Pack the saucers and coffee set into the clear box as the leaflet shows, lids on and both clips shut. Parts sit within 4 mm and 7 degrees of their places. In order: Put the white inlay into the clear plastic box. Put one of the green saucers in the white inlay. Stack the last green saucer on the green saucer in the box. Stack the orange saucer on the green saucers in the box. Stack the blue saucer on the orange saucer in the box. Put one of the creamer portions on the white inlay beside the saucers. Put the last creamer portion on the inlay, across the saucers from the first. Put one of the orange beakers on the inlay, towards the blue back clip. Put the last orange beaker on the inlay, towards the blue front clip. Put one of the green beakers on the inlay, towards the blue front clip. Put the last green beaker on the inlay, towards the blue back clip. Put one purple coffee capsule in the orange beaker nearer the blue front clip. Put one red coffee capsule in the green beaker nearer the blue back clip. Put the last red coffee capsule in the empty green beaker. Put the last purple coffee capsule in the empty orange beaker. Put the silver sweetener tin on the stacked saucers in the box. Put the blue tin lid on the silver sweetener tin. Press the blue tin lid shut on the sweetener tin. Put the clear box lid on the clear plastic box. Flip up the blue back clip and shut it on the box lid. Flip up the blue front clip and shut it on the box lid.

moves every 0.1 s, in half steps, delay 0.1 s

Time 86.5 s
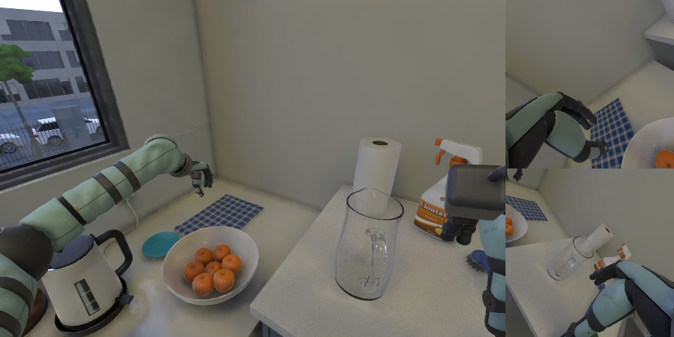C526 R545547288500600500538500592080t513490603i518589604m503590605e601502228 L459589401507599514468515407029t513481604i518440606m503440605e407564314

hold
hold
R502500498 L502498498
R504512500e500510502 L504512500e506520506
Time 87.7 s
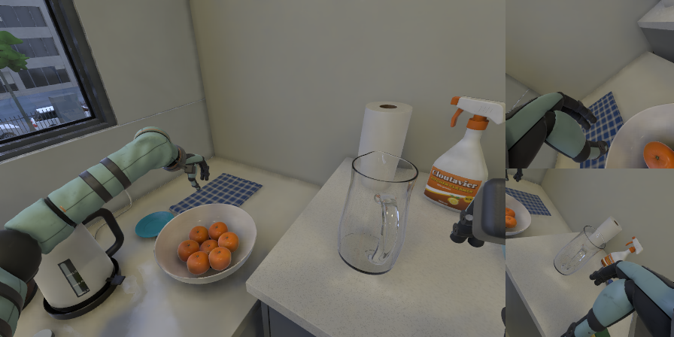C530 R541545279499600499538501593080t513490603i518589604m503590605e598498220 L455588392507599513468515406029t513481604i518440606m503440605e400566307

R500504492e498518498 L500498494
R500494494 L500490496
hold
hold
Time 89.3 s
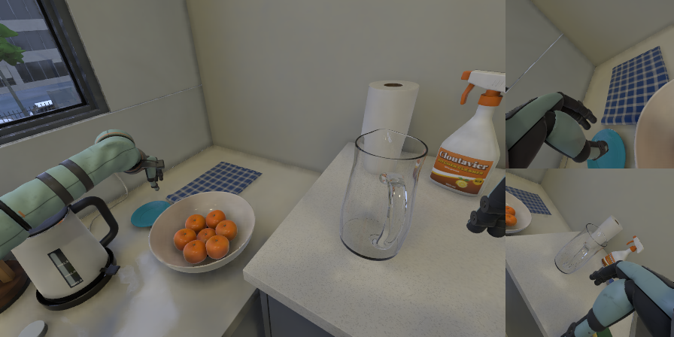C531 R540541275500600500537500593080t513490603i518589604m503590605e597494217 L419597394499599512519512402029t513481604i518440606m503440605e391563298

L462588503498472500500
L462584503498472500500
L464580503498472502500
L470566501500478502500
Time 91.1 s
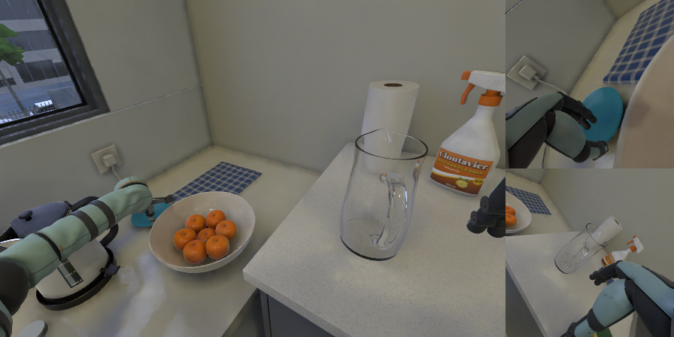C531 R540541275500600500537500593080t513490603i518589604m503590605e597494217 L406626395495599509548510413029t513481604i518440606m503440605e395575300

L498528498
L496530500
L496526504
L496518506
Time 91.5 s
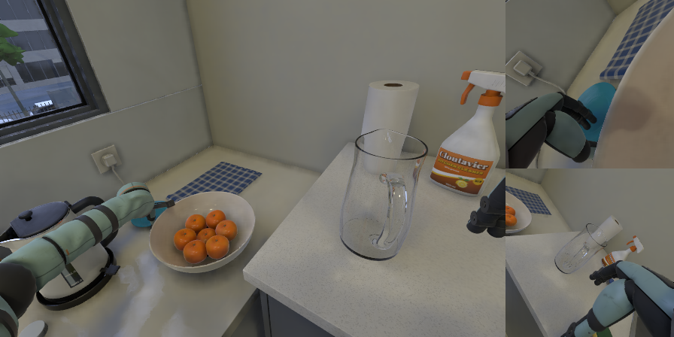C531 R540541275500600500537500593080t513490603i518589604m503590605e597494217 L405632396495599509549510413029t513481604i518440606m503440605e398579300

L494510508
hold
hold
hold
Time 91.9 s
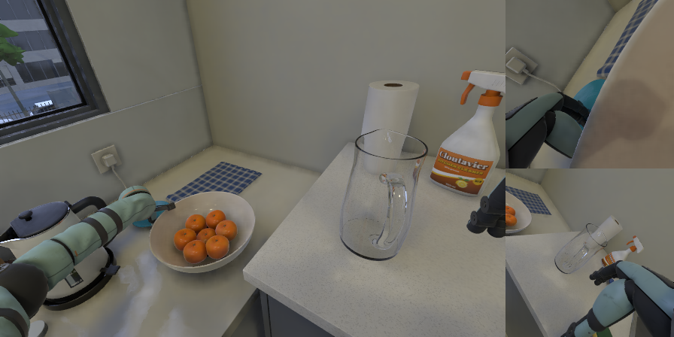C531 R540541275500600500537500593080t513490603i518589604m503590605e597494217 L404635397495599509548510413030t513482604i518440606m503440605e399580301

Lt500498500i500504500m500503500
Lt500495500i500506500m500505500
Li500506500
Li500507499m500505500
Lt499501500i500507499m500505500
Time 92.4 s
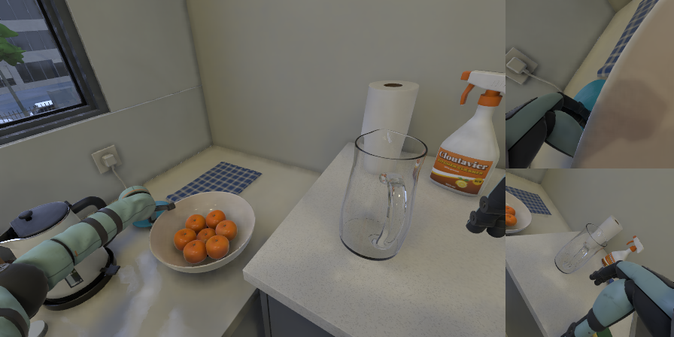C531 R540541275500600500537500593080t513490603i518589604m503590605e597494217 L404635397495599509548511413022t513479604i518446606m503443605e399580301

Li500504500m500505500
Li499500500m500506500
Li500499500m500506499
Lt500499500m500507499
Lm501507499
Lm501507499
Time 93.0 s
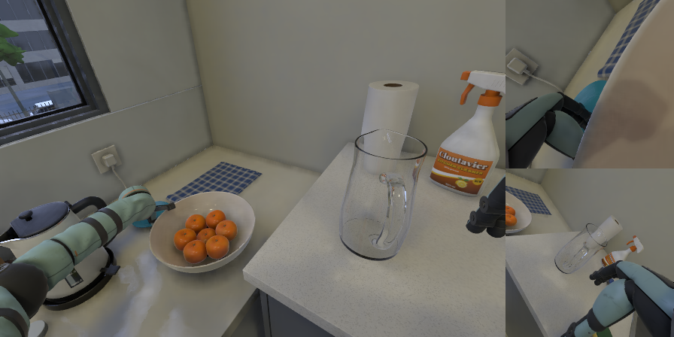C531 R540541275500600500537500593080t513490603i518589604m503590605e597494217 L404634398494599509548511413023t513482605i518447605m503447606e399580302

Lm501508499
hold
L502502498500498498500m500508499
Lm500509499
Lm500509498
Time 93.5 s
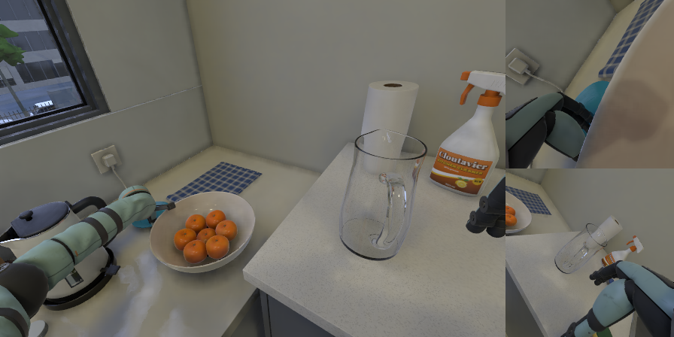C531 R540541275500600500537500593080t513490603i518589604m503590605e597494217 L404634398494599510549511414023t513484605i518447605m503449607e399580302

Lt500495499i500501500m500505498
Lt501487497i499506498m500507496
Lt501479495i499511496m500509495
Lt502475493i499512495m501511495
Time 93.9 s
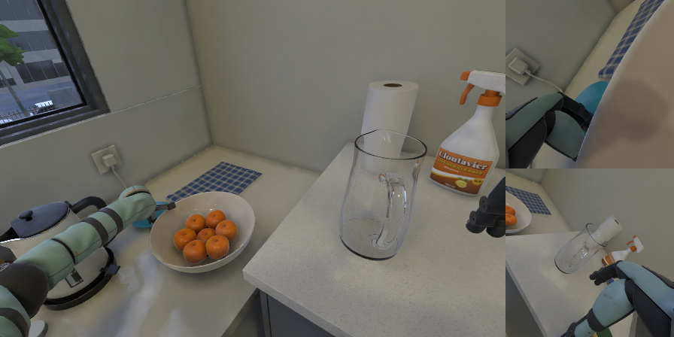C531 R540541275500600500537500593080t513490603i518589604m503590605e597494217 L404634398494599510549511414017t513481604i517453604m503451606e399580302

L500498496i500508497
L496482500i500503499
L494460504i500504499m500506498
L492442508t500482494
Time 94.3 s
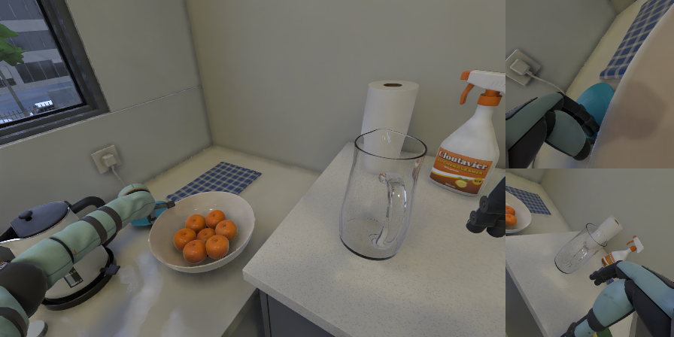C531 R540541275500600500537500593080t513490603i518589604m503590605e597494217 L404630398494599510549511414007t514475603i517456603m504453605e399578302

L494430510t500484495i500508497m500509497
L494422510i499510495
L494414510500502500500i499511495m500507497
L500404506500504500500t501489497i499511496m500506498e502458512
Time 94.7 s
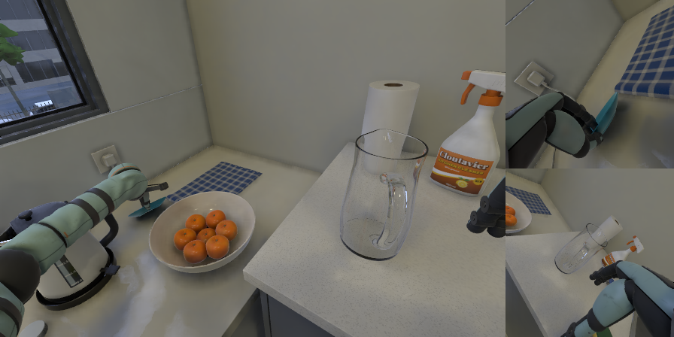C531 R540541275500600500537500593080t513490603i518589604m503590605e597494217 L402614401495599510549511413000t514469602i517458602m504458604e398571303

L510398500500506500500i500510496
L530400487502512500500t501489497i500511495m501506498
L545408474502520500500t501488496i500512494m501507497
L553412468502524498500
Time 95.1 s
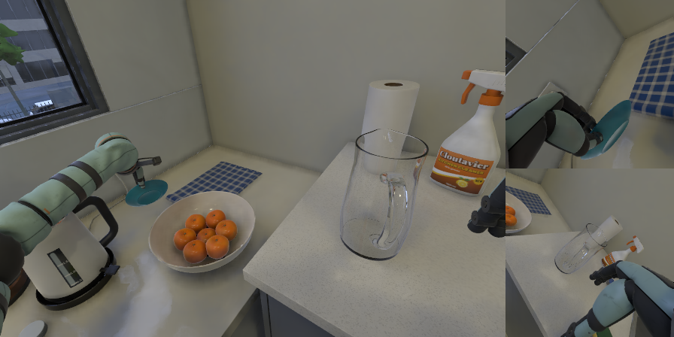C531 R540541275500600500537500593080t513490603i518589604m503590605e597494217 L408593399496599511540512409000t514469603i517458603m504459605e396562302

L557412468502524498500
L557414468502522500500
L557414468502522500500
L557414468500524498500i501513494
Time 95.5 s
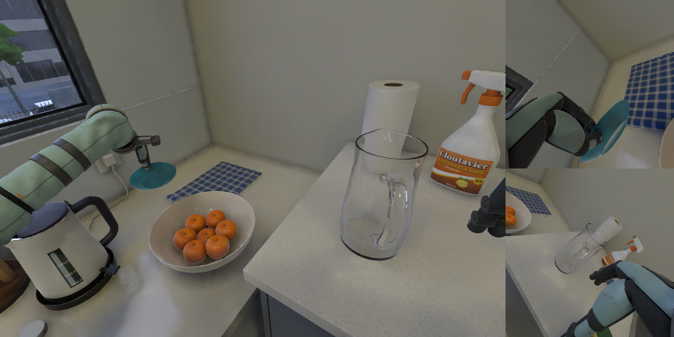C531 R540541275500600500537500593080t513490603i518589604m503590605e597494217 L420575393498599513524513404000t514469603i515458603m504460605e394556301

L557412468502524498500
L557412468502524500500
L555414468502524500500
L555414468502524500500
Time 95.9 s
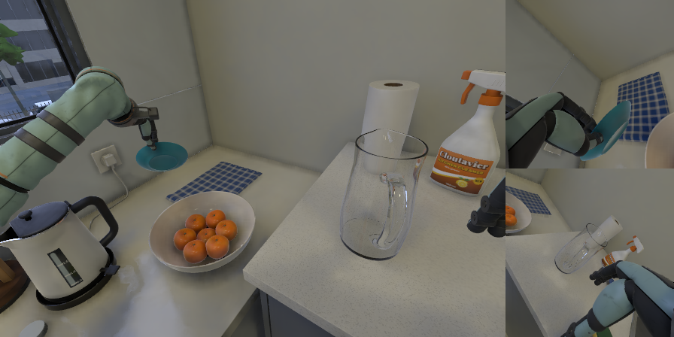C531 R540541275500600500537500593080t513490603i518589604m503590605e597494217 L433557387501599514506514401000t514469603i516459604m504460605e396550303

L557412468502522498500
L557414468502522498500
L553418470502522500500
L543432474502518500500
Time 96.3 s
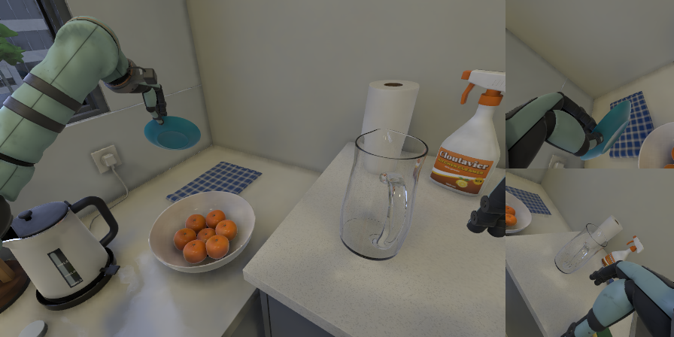C531 R540541275500600500537500593080t513490603i518589604m503590605e597494217 L445538382504599516489516402000t514469603i516459604m504460605e403544307

L531450481500514500500
L518472487500508500500
hold
hold
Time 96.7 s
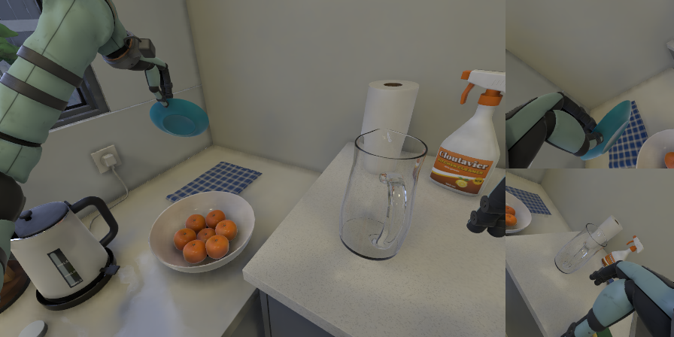C531 R540541275500600500537500593080t513490603i518589604m503590605e597494217 L449532379505599515482516403000t514469603i516459604m504460605e406541308

hold
Lt502487496i500513493
hold
hold
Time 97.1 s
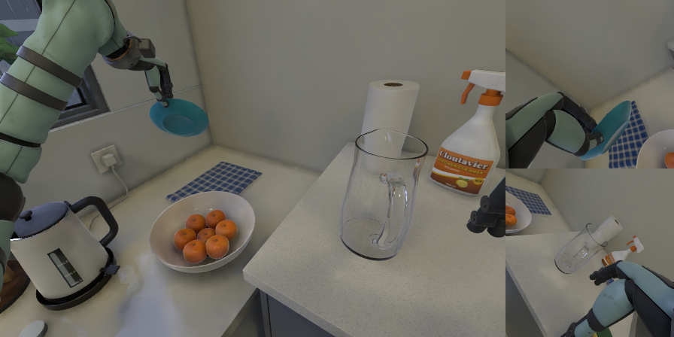C531 R540541275500600500537500593080t513490603i518589604m503590605e597494217 L449532379505599515482516403000t514470603i517459603m504460605e406541308

hold
hold
B498501501
B493504503
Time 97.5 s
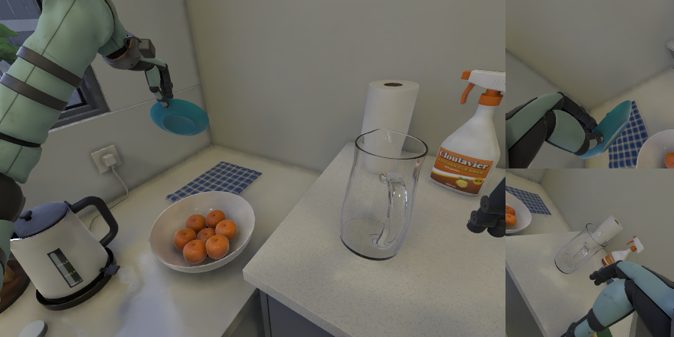C531 R540541275500600500537500593080t513490603i518589604m503590605e597494217 L449532379505599515482516403000t514470604i517459603m504460605e406541308

B484508506
B475512509
B468515512
L492494490 B461519515
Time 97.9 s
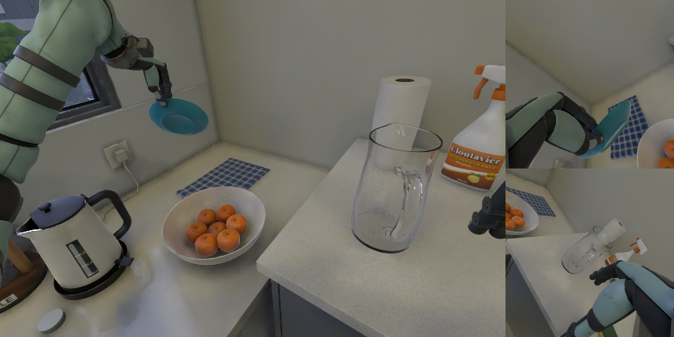C531 R539541274500600500537500593080t513490603i518589604m503590605e596494216 L449532379504599515483516403000t514470604i517459603m504460605e405540307

B454522517
B449524519
Li499513492 B445526521
B442528523
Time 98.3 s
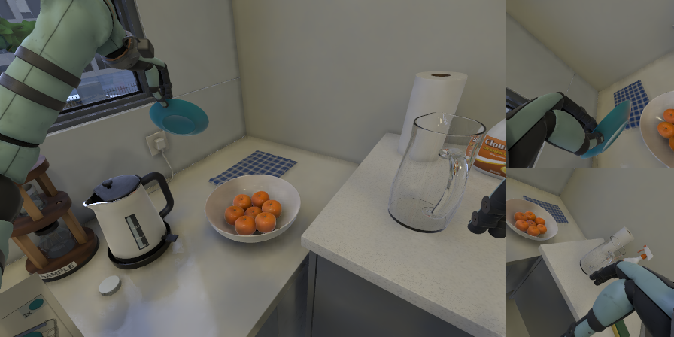C531 R540541275500600500537500593080t513490603i518589604m503590605e596494216 L449532379505599515482516403000t514470604i517460603m504460605e405541307

B439528523
B438528523
B439529523
B441529523
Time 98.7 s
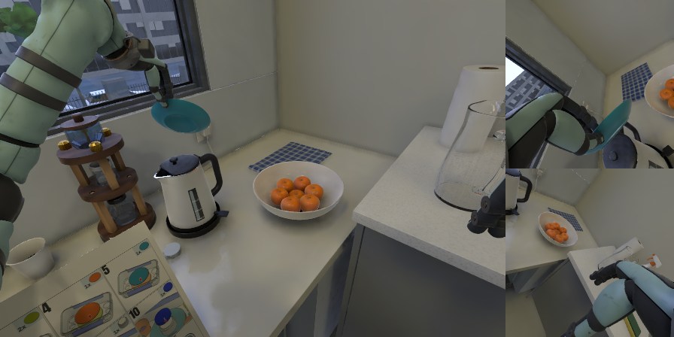C531 R540541275500600500537500593080t513490603i518589604m503590605e597494217 L449532379505599516482516403000t514470604i518460603m504460605e406541308

B443527522
B447525521
B451523519
B457520516
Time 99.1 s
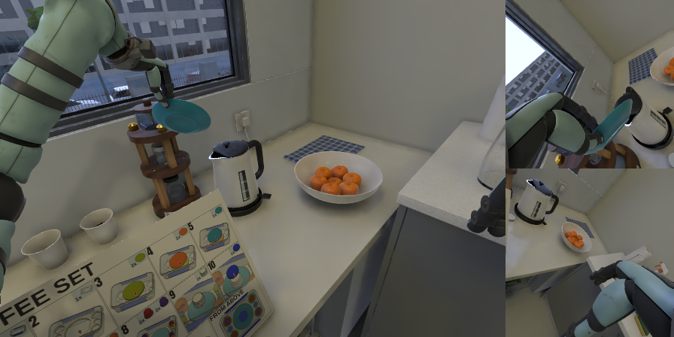C531 R540541275500600500537500593080t513490603i518589604m503590605e598494217 L450532379505599515482516403000t514470604i518460603m504460605e407541308

B464517513
B471514511
B479510508
B487506505
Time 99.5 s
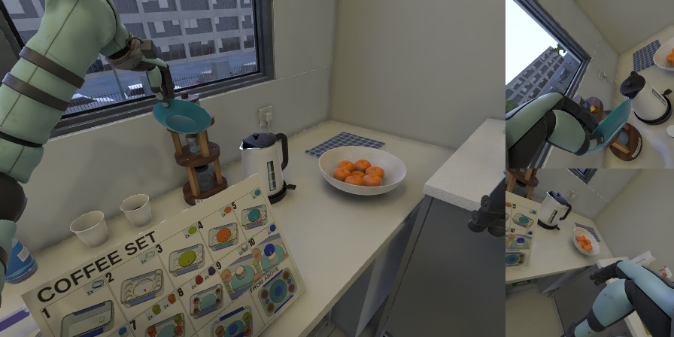C531 R540541276500600500537500593080t513490603i518589604m503590605e598495218 L450532380505599516482516403000t514470604i518460603m504460605e408541309

B495503502
B496504502
B490509505
B482516509
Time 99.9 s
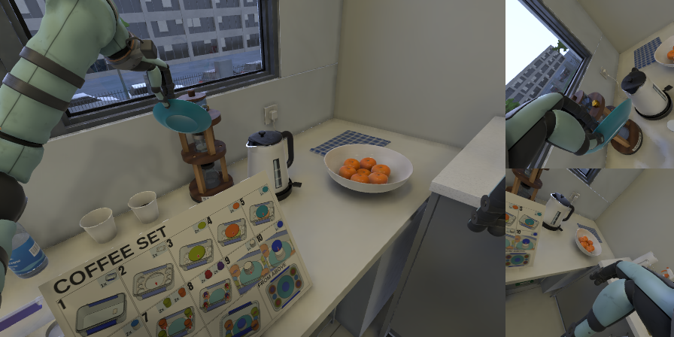C531 R540541275499600500537501593080t513490603i518589604m503590605e595494216 L449533379504599515482515403000t514470604i518460603m504460605e404541307

B476522512
B469527515
B463532518
B459536521
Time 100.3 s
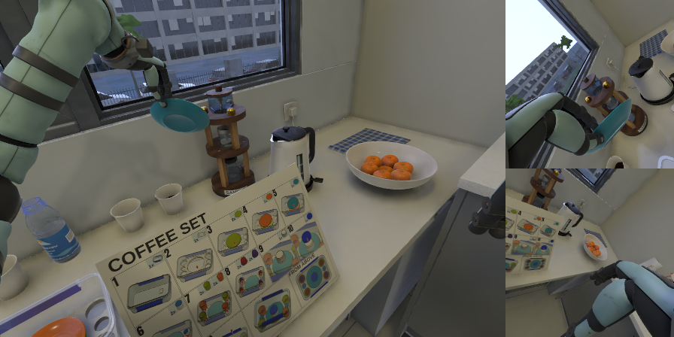C531 R539541275500600500537500593080t513490603i518589604m503590605e597494216 L449532379505599515482516403000t514470604i518460603m504460605e405541307

B455539523
B452542524
B450544525
B449545526
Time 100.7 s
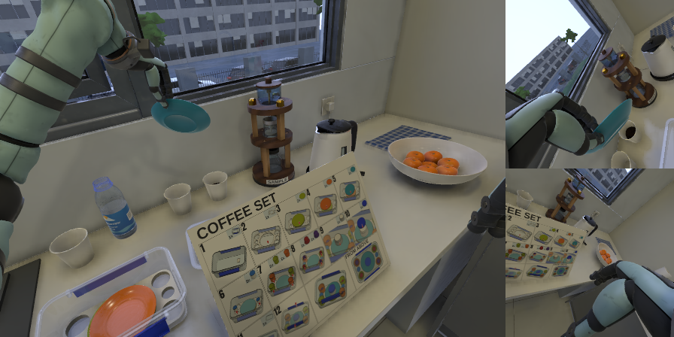C531 R540541275500600500537500593080t513490603i518589604m503590605e597494216 L449532379505599515482516403000t514470604i518460603m504460605e405541307

B449544526
Lt503487495 B450543525
B452542523
B455539522
